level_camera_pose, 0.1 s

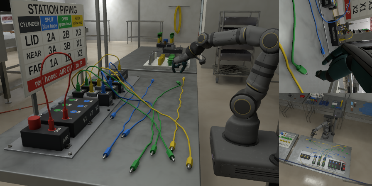R 200 290 1245, 0 87 50, -100 -3 5, 11, tips 13 23 105, 13 55 106, 5 36 62. Base. Camera 357, 0 31 95, 100 0 0
R550573561500587550400497505011t500500500i500500500m500500500 B500500500

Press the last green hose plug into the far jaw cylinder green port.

R551574562497581558400499496011i501500500m500500501
